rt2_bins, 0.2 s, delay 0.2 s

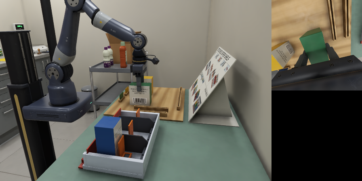R 494 7 957, 0 0 -100, -3 -100 0, 55. Base. Camera 667 -911 1254, -20 93 -32, 98 20 -3

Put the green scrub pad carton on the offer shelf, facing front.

0 128 127 145 128 128 128 142 128 128 128
